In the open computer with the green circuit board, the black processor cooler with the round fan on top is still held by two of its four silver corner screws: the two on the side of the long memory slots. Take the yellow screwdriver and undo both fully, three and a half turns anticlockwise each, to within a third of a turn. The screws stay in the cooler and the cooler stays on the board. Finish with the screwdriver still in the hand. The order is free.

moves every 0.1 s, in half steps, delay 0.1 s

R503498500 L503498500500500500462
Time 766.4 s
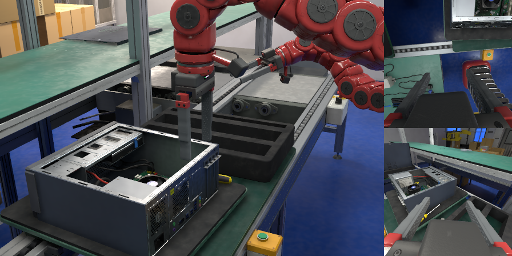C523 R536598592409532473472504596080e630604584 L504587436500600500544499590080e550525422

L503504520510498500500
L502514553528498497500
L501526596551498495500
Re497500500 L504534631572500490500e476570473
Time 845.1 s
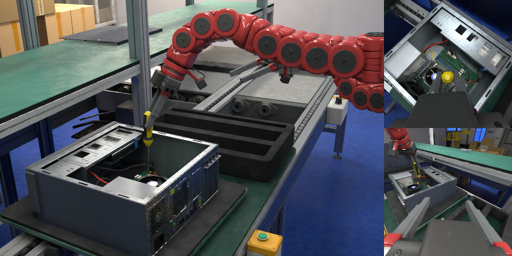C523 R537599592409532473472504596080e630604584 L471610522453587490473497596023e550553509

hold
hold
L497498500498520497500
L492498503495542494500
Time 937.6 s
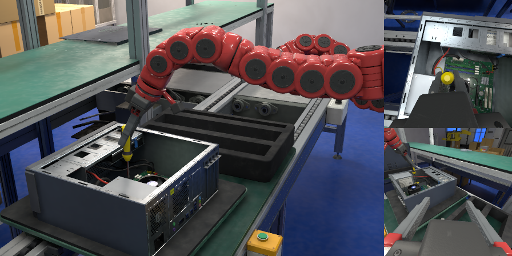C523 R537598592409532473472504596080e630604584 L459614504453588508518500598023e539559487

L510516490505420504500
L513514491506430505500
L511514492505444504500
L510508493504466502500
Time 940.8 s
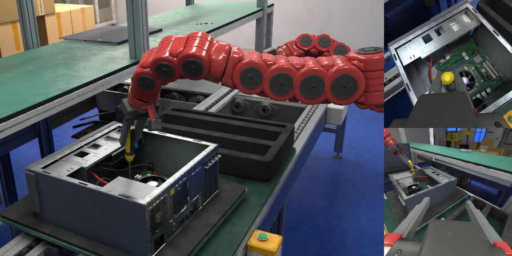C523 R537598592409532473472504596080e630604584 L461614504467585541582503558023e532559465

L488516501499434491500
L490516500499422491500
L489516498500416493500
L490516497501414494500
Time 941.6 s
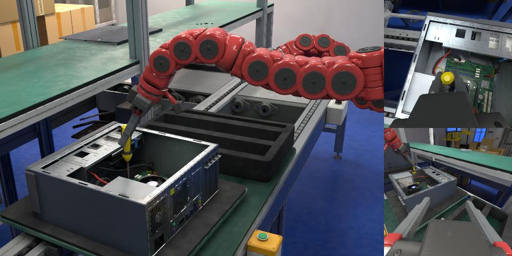C523 R537598592409532473472504596080e630604584 L459614504451587505511500599023e540561487

L511514492506416505500
L511514492506428505500
L512514493505444504500
L511508495504464502500
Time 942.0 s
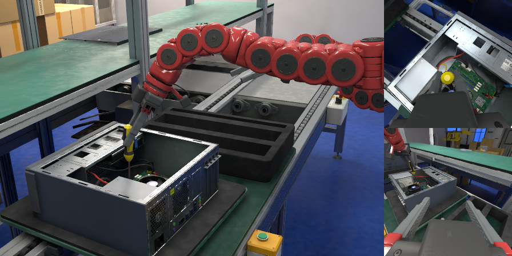C523 R537599592409532473472504596080e630604584 L460614503448585486470497595023e543557498

L506502495504482502500
L505494496503492500500
L502488496501500502500
L497486500498518501500
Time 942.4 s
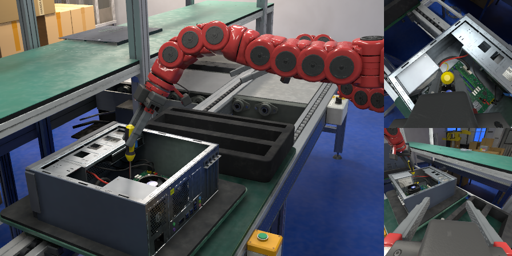C523 R536599592409532473472504596080e630604584 L461614503449584483462496593023e544557499

L494486502496542498500
L491492504495576494500
L488496507494602492500
L489496505496620495500
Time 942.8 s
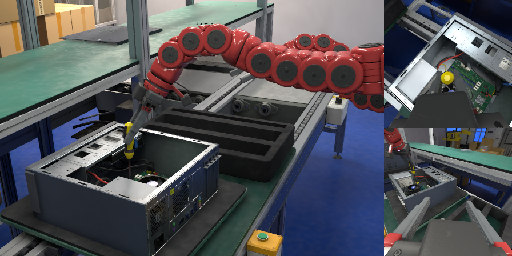C523 R537599592409532473472504596080e630604584 L459612504448585497494499600023e542562491

L496496505499628498500
L508496504500630503500
L516496501501628509500
L520494500503612510500
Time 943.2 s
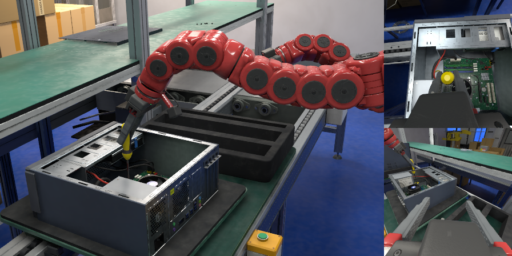C523 R536599592409532473472504596080e630604584 L459613505458586530559501581023e536563473

L520494497503590510500
L515492497500556507500
L509494496501528504500
L504494499
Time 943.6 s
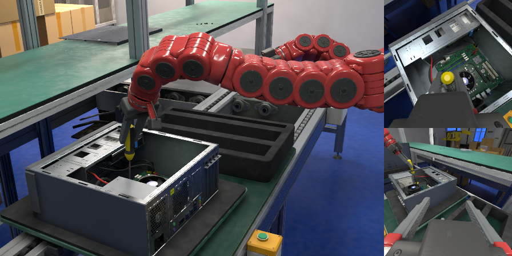C523 R536599592409532473472504596080e630604584 L461612504469584545586504551023e532559463

hold
hold
hold
L503502500499500498500
L503506500
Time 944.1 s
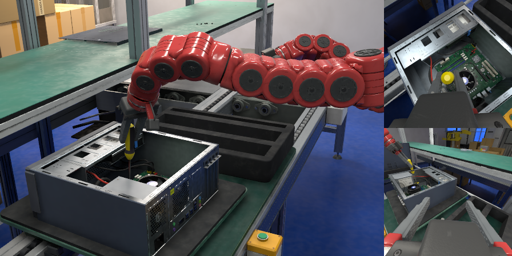C523 R536599592409532473472504596080e630604584 L462612504469584545586504551023e531559463

L501510502
L502510499
L502512499
L502514499500498500500
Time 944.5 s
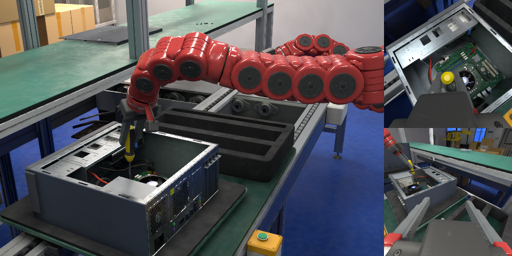C523 R537598592409532473472504596080e630604584 L461614504470584545586504550023e531558463

L497516500499486498500
L493516500499470496500
L488516501500448493500
L486516501499430491500
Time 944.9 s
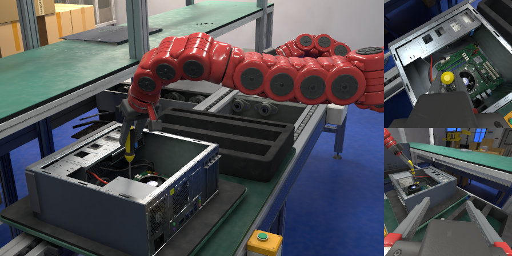C523 R537598592409532473472504596080e630604584 L461614504466585541579502561023e532560466

L487516499500418493500
L489516498500412493500
L490516497501410494500
L495516496502410499500
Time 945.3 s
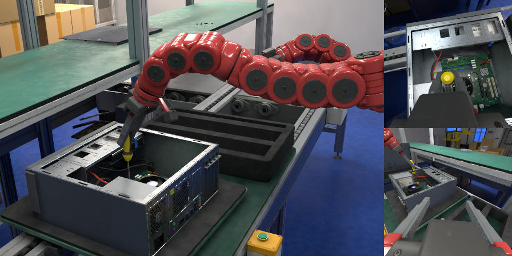C523 R537598592409532473472504596080e630604584 L459614505455586522545500589023e537563477

L500514493503410500500
L505514494502410503500
L510514490506410505500
L515514489506412505500e518470576
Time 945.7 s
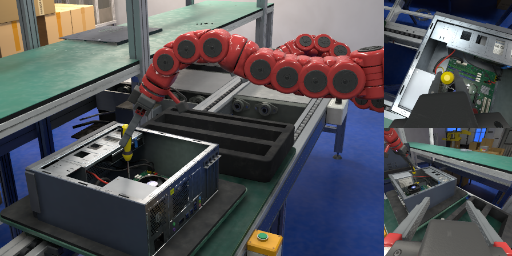C523 R537598592409532473472504596080e630604584 L459614504448585499498500600023e542561491

L515516489506424505500
L511514492507438502500
L510508493506462501500
L506502495504480502500
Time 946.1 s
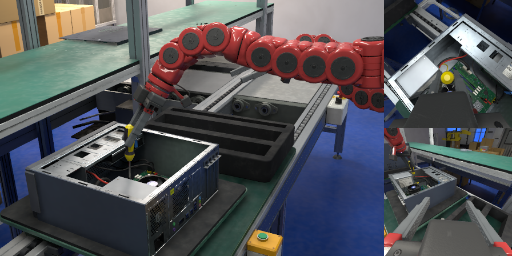C523 R537598592409532473472504596080e630604584 L461614503448583482462496592023e543556500

L504494495
L502488496501500502500
L499488498500518500500
L494486502497542500500
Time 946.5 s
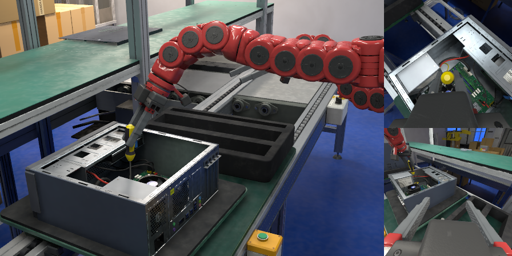C523 R536599592409532473472504596080e630604584 L460613503448583482461496592023e544557500

L491492504495576494500
L486496508494604492500
L486496508495624494500
L495500506496632498500
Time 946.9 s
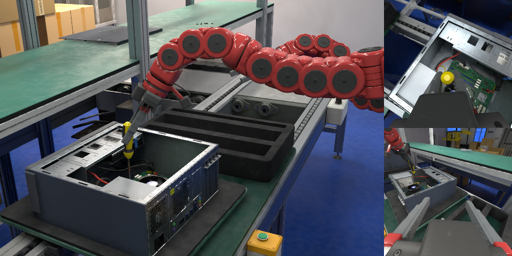C523 R537599592409532473472504596080e630604584 L459613504448585504507500600023e542563488

L508496504501634504500
L518494501501632509500
L520492500503614510500
L519492499503592510500
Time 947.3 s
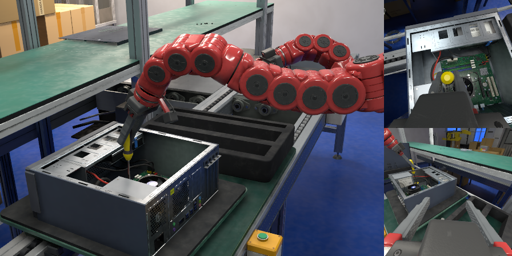C523 R537599592409532473472504596080e630604584 L460613505461584537571502571023e535564468

L513494498503558508500
L509494499501530504500
hold
hold
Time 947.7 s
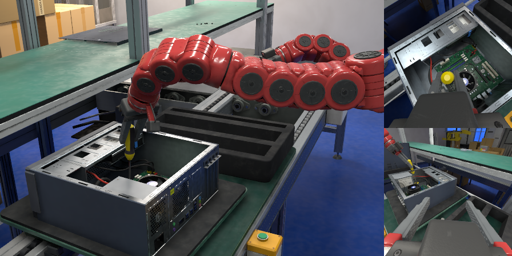C523 R536599592409532473472504596080e630604584 L461613505469583546586504551023e532560463

hold
hold
R488498477500500500460 L503498498
R472498451499500498460
R454500420499500496460
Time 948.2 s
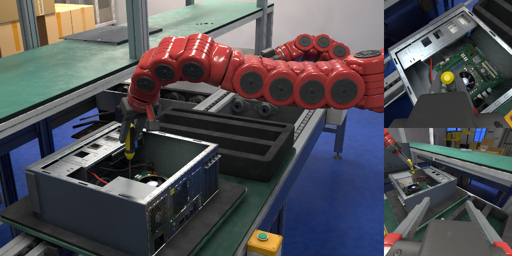C523 R536599591409532473472504596073e629604582 L462613505469583546586504551023e532561462

R440502400498502494460
R431506385499502491460
R424510375498502487461 L502496499
R422514369496502481500
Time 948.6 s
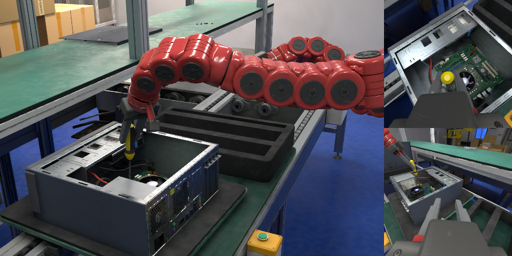C523 R526600575410535473473506596018e620605571 L462613504469583546586504551023e532561462

R420518367495504476500
R423522368493504473500
R423530368493506470500
R426538368494506468500
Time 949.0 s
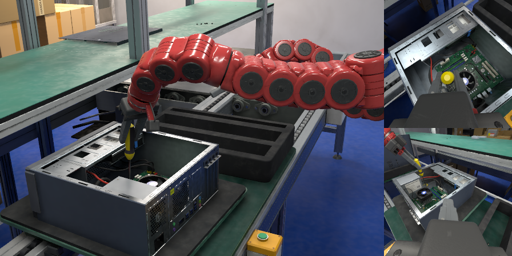C523 R513603554415546473476512596000e607601558 L461613504469583546586504551023e532561462

R427544370492506466500 L503496500
R428550374493506463500
R430560378491506464500
R432572384492506466500
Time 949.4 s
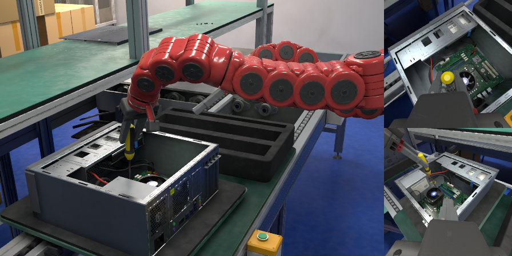C523 R500611533425560473482521596000e592594544 L461613504469583546586504551023e532561463

R437582390494506472500
R445586404497504480500
R455590421
R465582446
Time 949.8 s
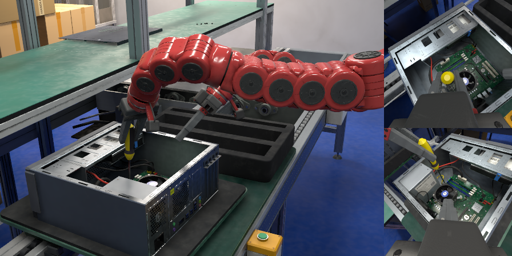C523 R489624516434570473488526596000e582590532 L461613504469583546586504551023e532561463

R476576463499500498500
R485564479
R492554489
R495540496
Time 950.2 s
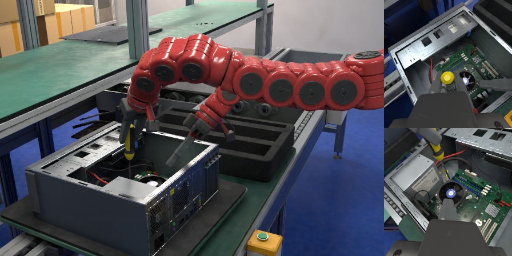C523 R485636509435571472488527596000e579591529 L461613504469583546586504551023e532561463

R497528500
R501516502
hold
R504502502
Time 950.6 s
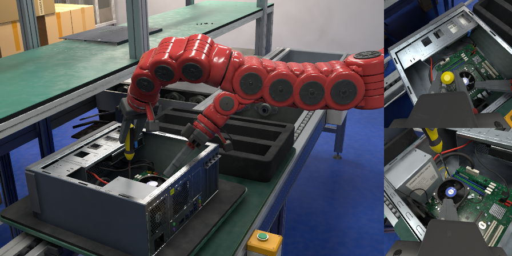C523 R484641509435571472488527596000e579591529 L461613504469583546586504551023e532561462

hold
hold
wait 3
R506494501
hold
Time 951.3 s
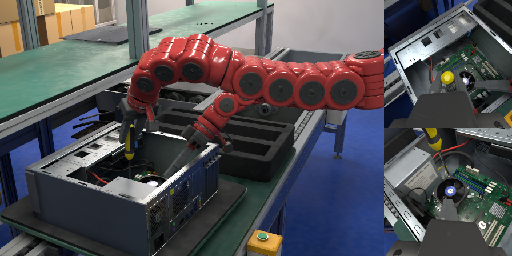C523 R484641509435571472488527596000e579591529 L461613504469583546586504551023e532561463

hold
hold
hold
R503502500
R501506502
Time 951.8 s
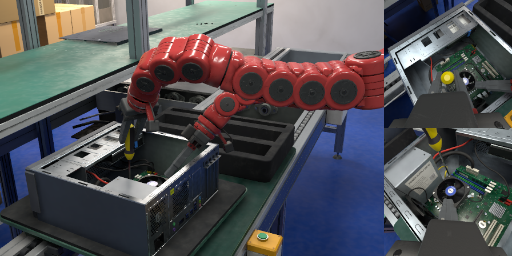C523 R484641509435571472488527596000e579592529 L461613504469583546586504551023e532561462

R501510502
R501508502
R501506502
R501504502
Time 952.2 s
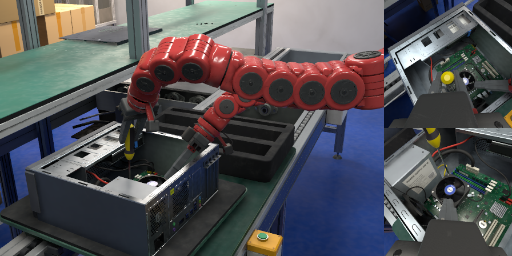C523 R484643509435571472488527596000e579592529 L461613504469583546586504551023e532561462

R503504500
R503506500
hold
hold
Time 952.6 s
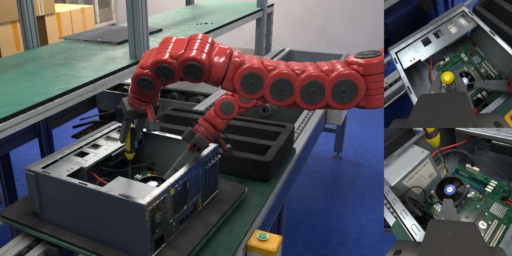C523 R484643509435570472488527596000e579592529 L461612504469583546586504551023e532560463

hold
L503502500
L501506502
L501510502
L501512502
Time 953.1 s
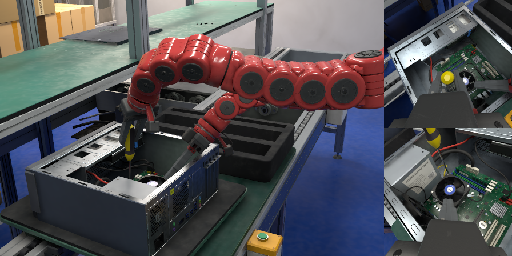C523 R484643509435570472488527596000e579592529 L461613504469583546586504551023e532561463

L503514500
L501514502500498500500
L498516501499488498500
L496514501499474496500
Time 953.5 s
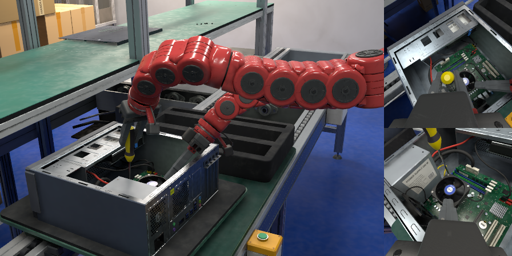C523 R484643509434570472488526596000e579592529 L461614504468583546586504552023e532561463

L491514501500452493500
L488516501500436490500
L485514503499424491500
L488516501500420493500
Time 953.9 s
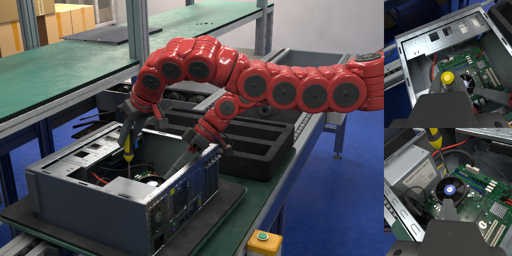C523 R484643509435570472488527596000e579592529 L460614504460585535567501574023e535564470

L490516500501418494500
L493516498502418496500
L498516497502416499500
L501514494501416502500
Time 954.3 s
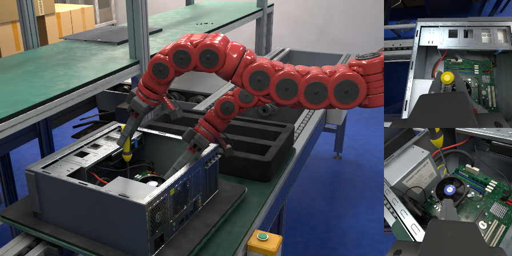C523 R484643509434570472488527596000e579592529 L458614504450585515529500596023e539565481

L505514494502416503500
L510514493504420505500
L511514492506430505500
L512514493506446505500
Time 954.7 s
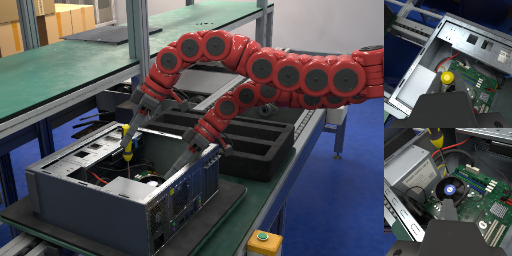C523 R484643509434570472488527596000e579592529 L459614503446584493485499599023e544562494

L509508496505464504500
L506502498
L504494499501492502500
L503488500500500503500
